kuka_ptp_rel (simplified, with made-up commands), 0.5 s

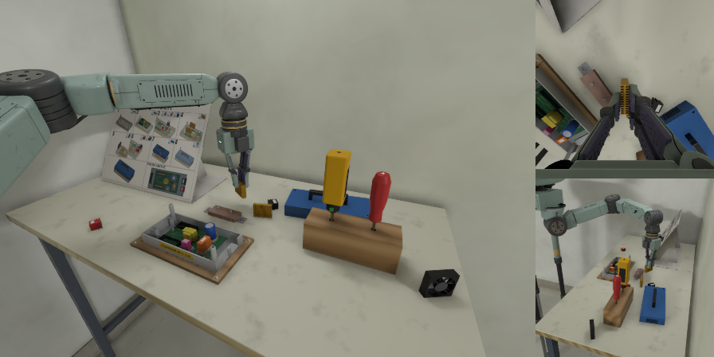R joints -49 106 91 91 75 88 -101, 774 21 889, 1 0 -100, 86 -52 1, 11. Torso joints 618. Base. Camera 274 -333 1182, 80 42 -43, 46 -89 -3

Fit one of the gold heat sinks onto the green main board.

PTP_REL {A1 -16.97, A2 3.27, A3 -5.13, A4 20.15, A5 -3.83, A6 -1.96, A7 -28.01}
GRIP(0.0)
